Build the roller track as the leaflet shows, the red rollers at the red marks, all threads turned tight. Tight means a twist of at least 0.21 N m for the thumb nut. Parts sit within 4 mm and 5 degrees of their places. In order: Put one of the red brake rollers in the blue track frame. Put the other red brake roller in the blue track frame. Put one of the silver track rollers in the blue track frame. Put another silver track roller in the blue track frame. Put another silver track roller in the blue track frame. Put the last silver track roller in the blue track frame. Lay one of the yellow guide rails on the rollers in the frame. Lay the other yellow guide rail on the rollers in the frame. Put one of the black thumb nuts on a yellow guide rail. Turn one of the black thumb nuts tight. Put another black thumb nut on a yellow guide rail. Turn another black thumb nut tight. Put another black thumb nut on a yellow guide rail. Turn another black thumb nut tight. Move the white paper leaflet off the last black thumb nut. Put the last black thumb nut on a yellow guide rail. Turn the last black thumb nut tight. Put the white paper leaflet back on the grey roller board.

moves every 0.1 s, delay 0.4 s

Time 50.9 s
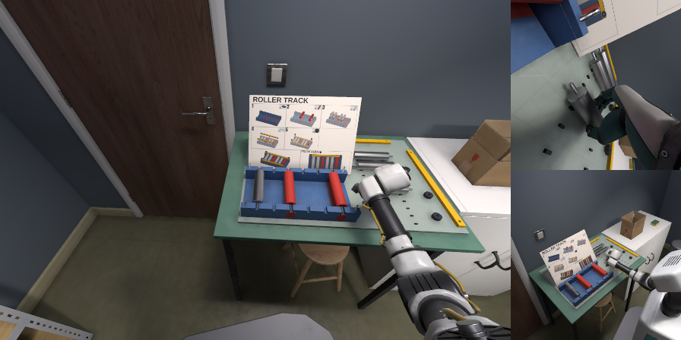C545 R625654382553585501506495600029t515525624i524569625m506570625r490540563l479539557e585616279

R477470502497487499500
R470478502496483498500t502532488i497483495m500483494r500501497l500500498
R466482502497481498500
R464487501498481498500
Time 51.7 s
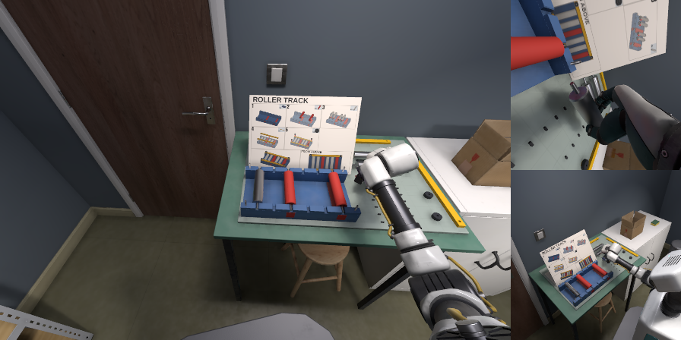C545 R612635384554583512479500598029t515525624i523569625m506569625r490541557l479540552e590613278

R451493497500481498500
R448495495500481499500
R446495495500481500500
R445497493500482500500t501529490i498485496m500485495r500501500
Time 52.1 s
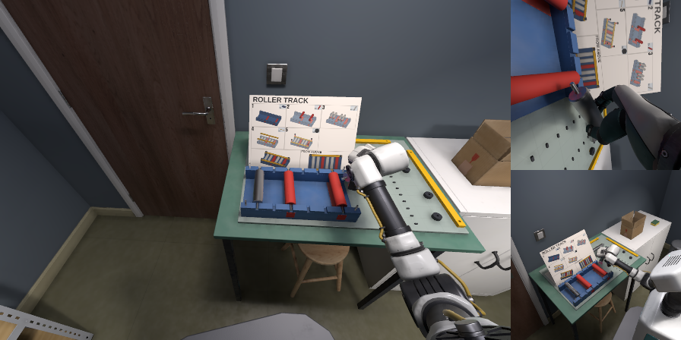C545 R595632384552581525453503588029t515525624i523569625m506570625r490542557l478541552e587616277

R444498493499482501500
R445500493498482502500
R447501493498481503500
R450503493498481504500t502528490
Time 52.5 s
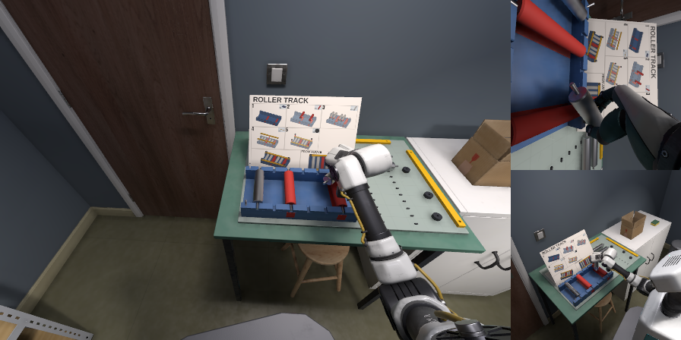C545 R574631383545580539431503573029t515525624i524569625m506570625r490542556l478542551e578621277

R452504493497481504500
R454503493498481504500
R457503493499482504500t502527491i497486496
R460504493499482504500
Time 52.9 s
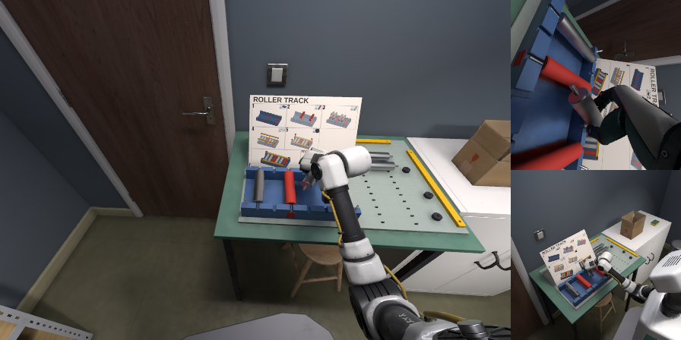C545 R551632381532582547415503552029t514525624i525568625m507570625r490543556l478542551e564626278

R462505493500481504500
R468508493500483504500
R478514495501489503500
R488514497501494502500t503528490m499485494
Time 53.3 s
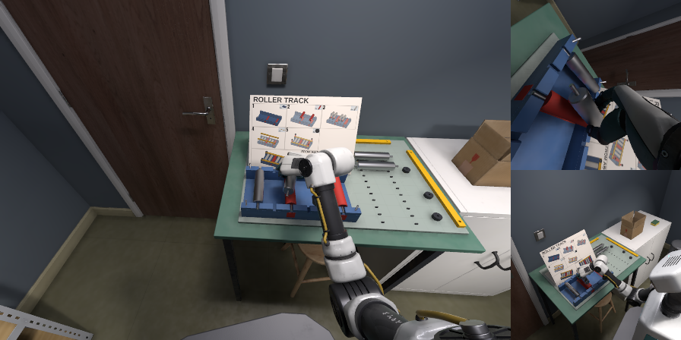C545 R532635379514585551404499528029t514525624i524569625m507570625r490543556l478542551e554627280

hold
hold
hold
Rt503530489i499484495m499484494
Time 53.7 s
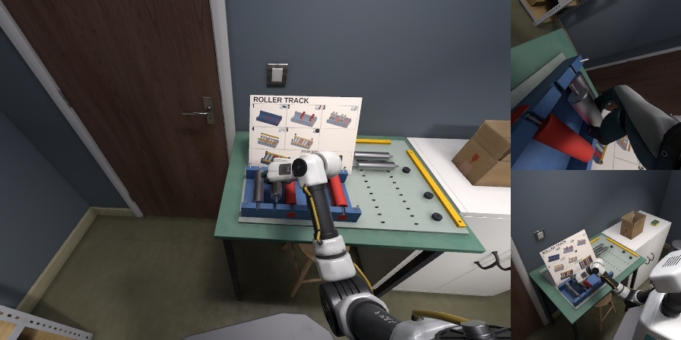C545 R520640377500585553400495508029t514525624i523569625m507570625r490543556l478542551e550627280

R499499498
R499503498501500500500
R498507498502500500500
R499508498502500500500
R499508498
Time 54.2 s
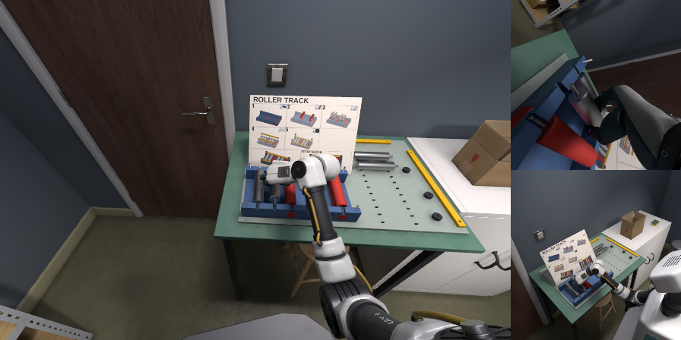C545 R520641377499585553400494507029t515525624i524569625m506570625r490543556l478542551e549628279

R499508499
R499507499
R499503499
Rt503529490i497486496
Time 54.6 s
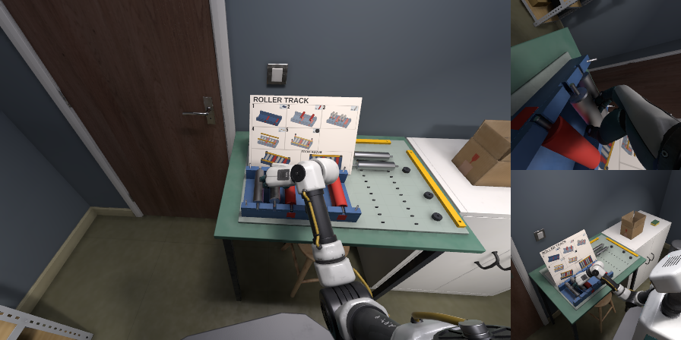C545 R520644377499584555400494507029t515525624i525568625m506570625r490543556l478542551e549629277

hold
hold
Rt501516496i499492498m500492497
Rt500501500i501500500m501500500
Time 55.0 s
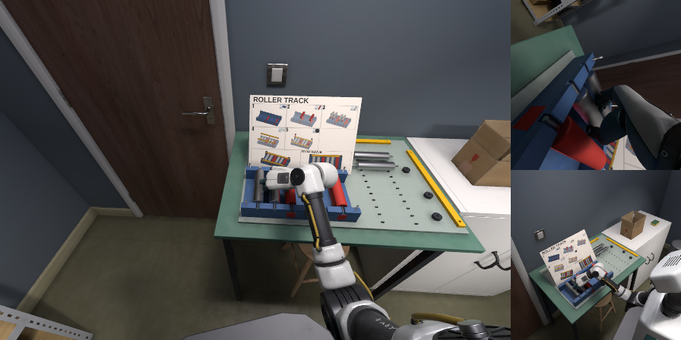C545 R520647377498583555400494507029t515525624i525568625m506569625r490543556l478542551e549629277

Rt500498500i501502500m500502500
R499500499t500496500i501504500m500505500
Rt500494500i500506500m500507500r500499502l500499501
Ri499506500m501508500r500497503l501497503
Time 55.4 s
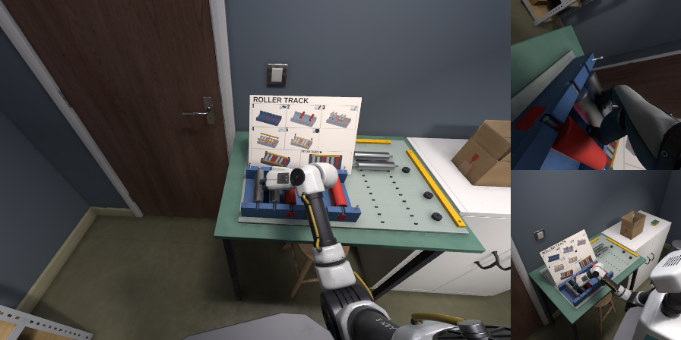C545 R520647377498583555400493507029t515524624i524568625m506569625r490543556l478542551e549629277

Rt501494500i499507500m501509501r500498506l501498505
Ri499507500m501509501r500499504
Rt502493500i500507500m501509501
Rr500500502l500501503
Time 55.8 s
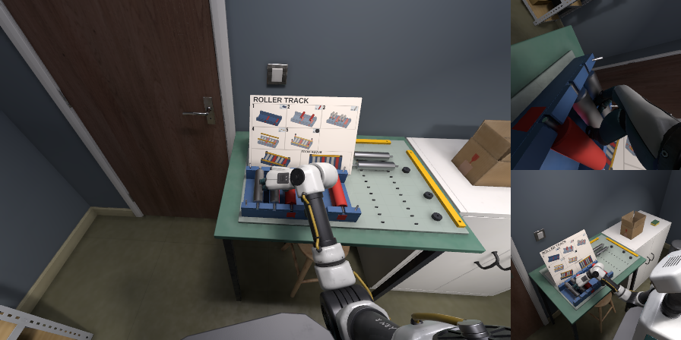C545 R520647377498583555400494507033t514522624i524571625m505570625r490543556l478541551e549629277

R498498500t502492500i500507500m502507501r500500502
R498488500t503492501i500507501r500500502l500500502
R500480500501501499500i501506501r500500502l500500501
R504476500504503500500i501501501m500498501r500500502
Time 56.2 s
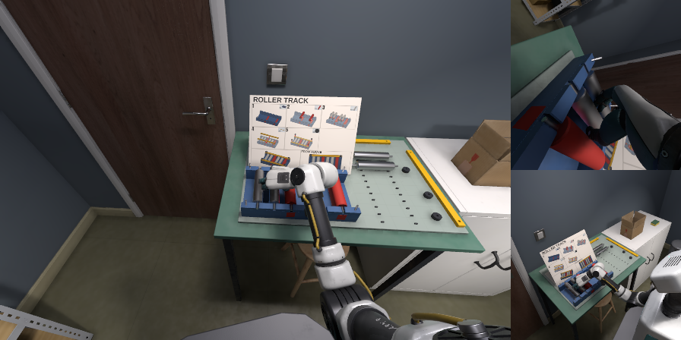C545 R520646378498583555400494507038t514521624i523574625m506575625r490541561l479539556e549629277

R511480499507507501500t499503500i501496500m499494500r500500502l501500501
R518488498510511501500t499505500i500495500
R523493497511514501500m499496499
R526494498511515501500t499503500l500499501
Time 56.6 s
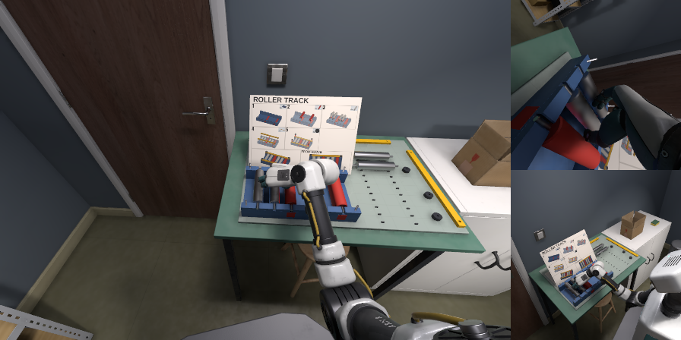C545 R520642377499583555400494507052t516514625i523580626m507581626r490541564l478540558e549629278

R527494498510515502500
R525495498508514502500
R518497498506510501500
R508498499
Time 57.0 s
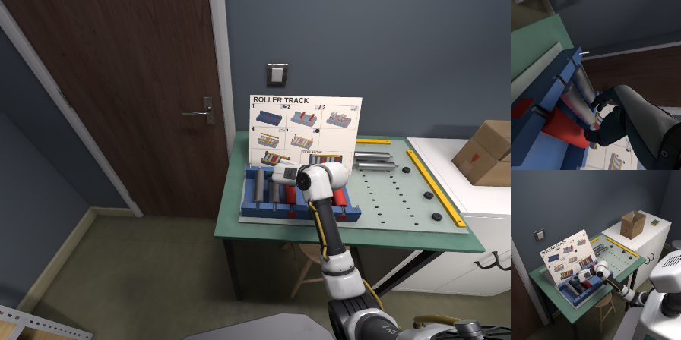C545 R527637377506576565402491520043t516517625i524576626m506576626r490541566l479540559e554631271

R501499499501501500500
hold
hold
hold
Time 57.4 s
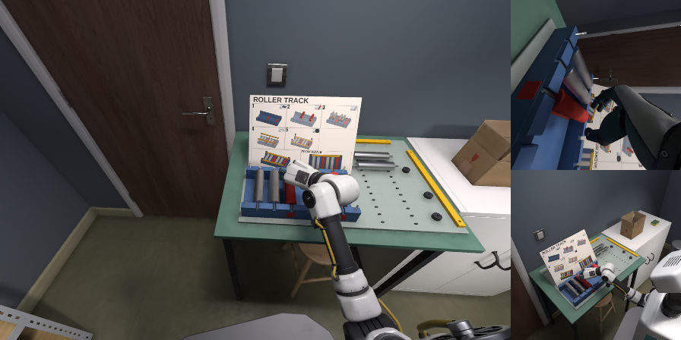C545 R537635377517569571408485536042t515519625i524575626m506575625r490541566l478539560e559632263

hold
B503497500
B510489500
R500499501 B521477499
B530466498
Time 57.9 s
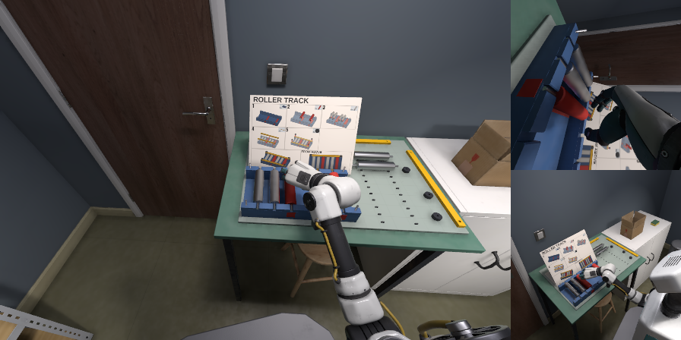C545 R538635377517568571408485537042t515519625i524575626m506575625r490541566l478539560e560632262

B535460498
B536459499
B532464499
B525472499
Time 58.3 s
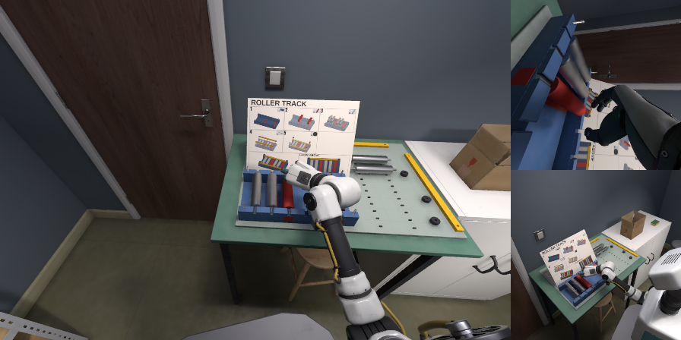C544 R539634378518567572408485537042t515519625i524575626m506575625r490541566l478539560e561632264

B514485500
hold
hold
hold
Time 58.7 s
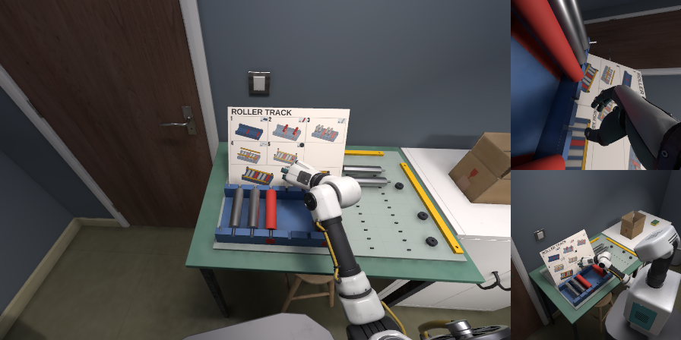C545 R538636376517569571408485537042t515519625i524575626m506575625r490541566l478539560e557632259

hold
hold
hold
hold
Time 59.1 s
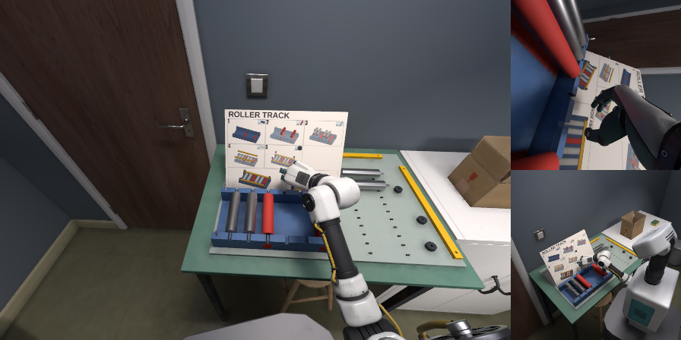C545 R537634376517568571408485537042t515519625i524575626m506575625r490541566l478539560e559633262

hold
hold
hold
R515496496497505502500t500498500i500502500m500502500
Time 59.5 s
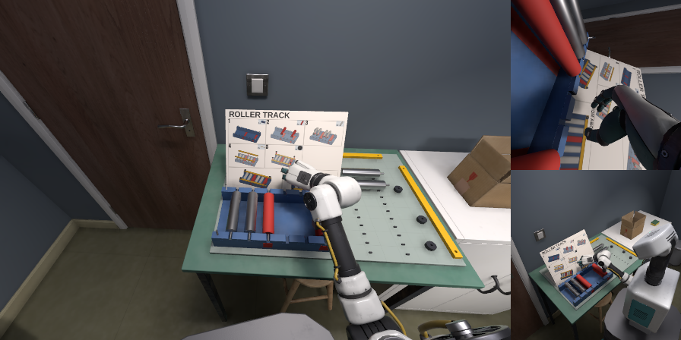C545 R538635377517568571408485537042t515519625i524575626m506575625r490541566l478539560e560632262

R533493494494511504500
R544489491493515505500
R546487491493517505500
R544486492494518505500
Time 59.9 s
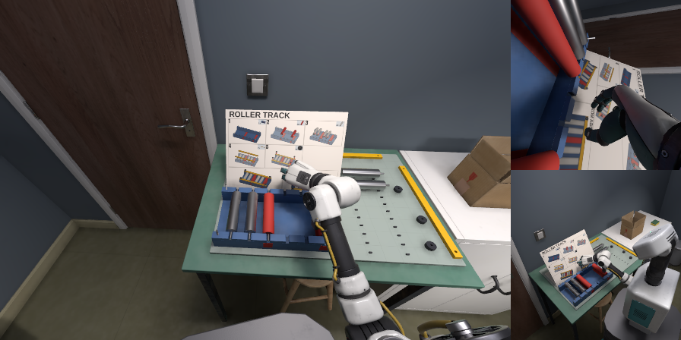C545 R538635377517568571408485537042t515519625i524575626m506575625r490541566l478539560e560632263

R543485494496519505500
R542487498498520504500
R542491502500521503500
R543499508501521501500
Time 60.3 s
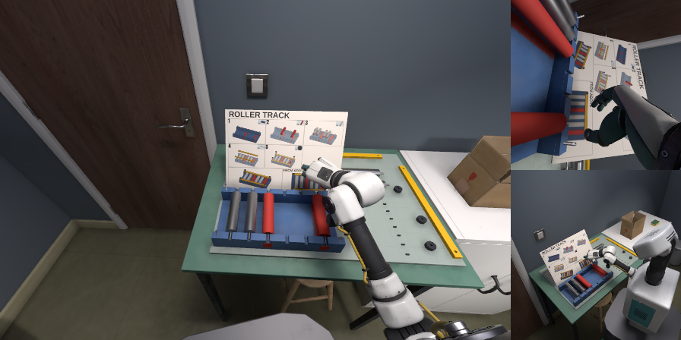C545 R557631373526576559420483557045t515517625i524577626m506577625r490541566l478539560e577627261

R545505512501520498500
R543510516501520496500
R542515517499520495500
R536518518497520496500
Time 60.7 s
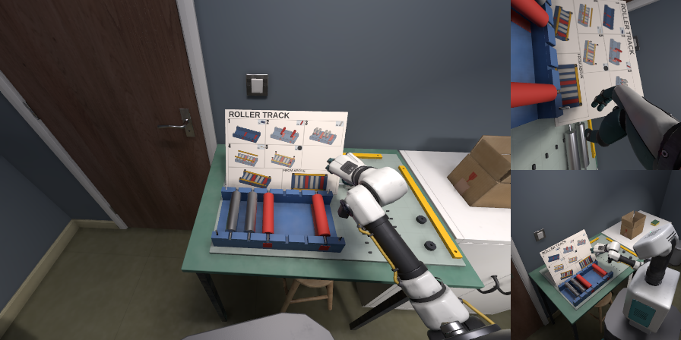C545 R575627372537579548440480578045t515517625i524577626m506577625r490541566l478539560e593619259

R530518518495520497500
R523515517494519500500
R516511516493518503500
R512507515494518505500
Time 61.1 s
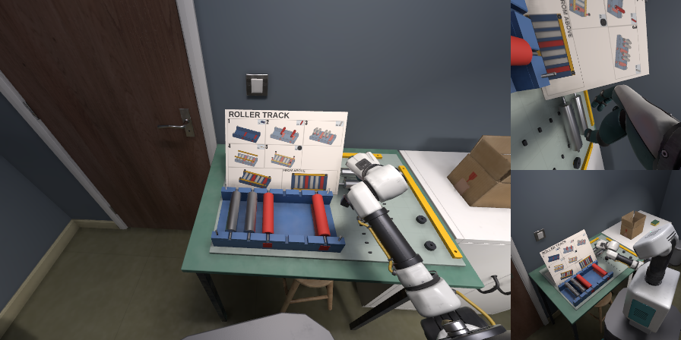C545 R594632378552578535463483591045t515517625i524577626m506577625r490541566l478539560e592618263

R508506513495517506500
R505513508497513505500
R502519503498507503500
R500515500
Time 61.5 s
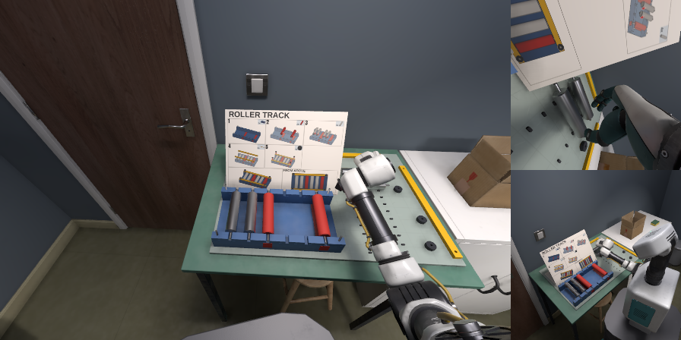C545 R604639384557581513490491599045t515517625i524577626m506577625r490541566l478539560e581621275

hold
hold
hold
R499503498
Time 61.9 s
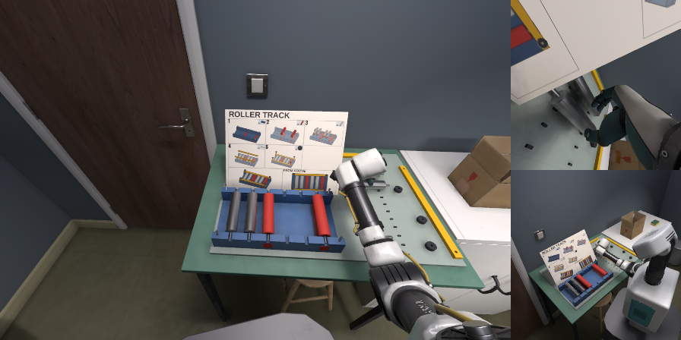C545 R606645387553585501506496600045t515517625i524577626m506577625r490541566l478539560e574619284

R499509498
R500513498
R500512499501500500500
R499511498
R499511498501499500500
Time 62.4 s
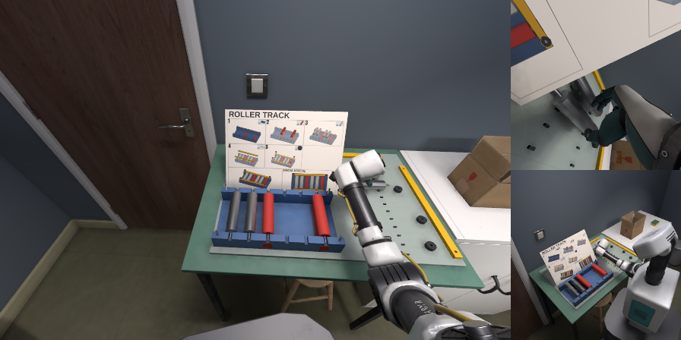C545 R606646387553585501505495600045t515517625i524577626m506577625r490541566l478539560e574619284

R499506498
hold
hold
Rt500507500i500493500m500494500
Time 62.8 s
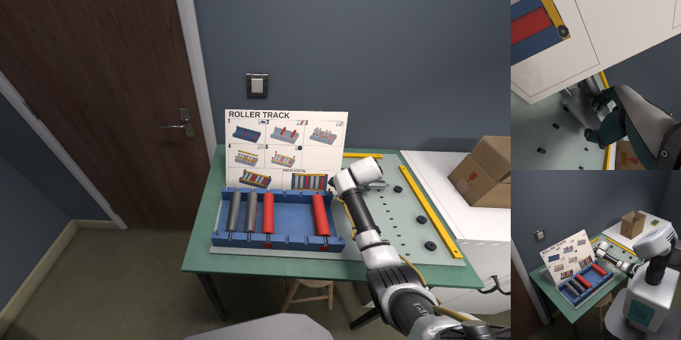C545 R606652387553585502505495600045t515517625i524577626m506577625r490541566l478539560e573620283

Rt500513500i500487500m500488500
Rm500488500
Rt501508498i499496499m500497499l501500499
Rt502520494i498492497m500493497r500500497l501500498
Rt503531488i498487495m499488494l501500497
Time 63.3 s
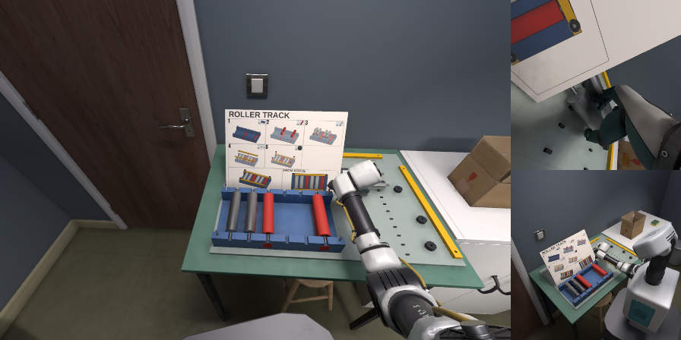C545 R606654387553585502505494600045t515517625i524577626m506577625r490541566l478539560e573621282

R499496499t503531488i498485495m499487494r500500497
R499487499t503531488i498483495m499485494r500500497l501500497
R499475499r500500497
R501464497500498498500l501501497
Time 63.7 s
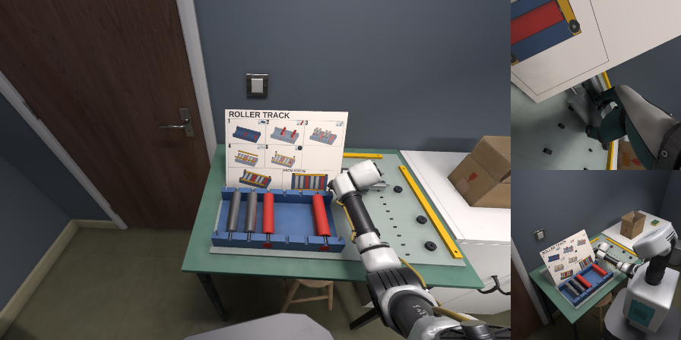C545 R606654387553585502505494600031t515524625i524570626m506570625r490541565l479539559e573621282

R502460494499495495500m500485494r500500497
R499462490498490492500l500500498
R492467488498487489500r500501497l500500498
R481473485499484489500
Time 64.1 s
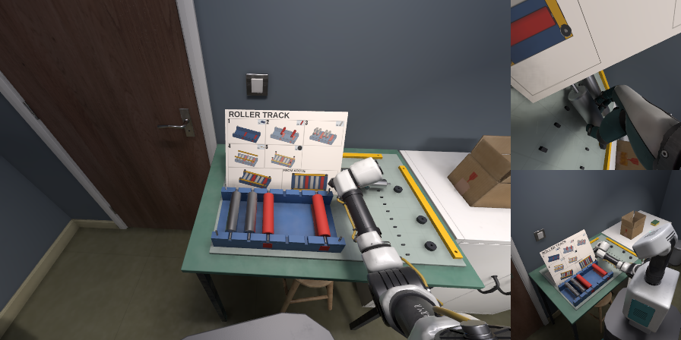C545 R606650386553585502505494600029t515526624i523570625m505570625r490540561l479539556e574620282

R471477484500482491500
R459483482500482494500t502530488r499501499l500501499
R451488481500482497500
R447493480500482500500
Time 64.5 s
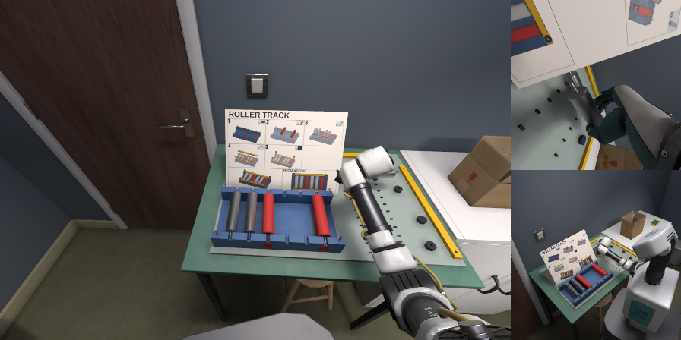C545 R606636384561579508492496600029t515526624i523570625m506570625r490540558l479539553e579619280

R445495480500483503500r500501499l500501499
R445498479499483505500
R446499480499483507500
R448502480497482507500
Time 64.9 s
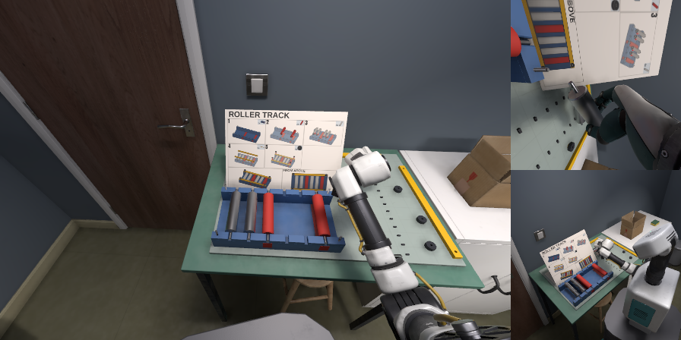C545 R591629378564573524467498594029t515526624i523570625m506570625r490542557l479540552e577624272

R451502481497481507500
R456503483496481506500
R460503483496480506500
R464503485497480504500
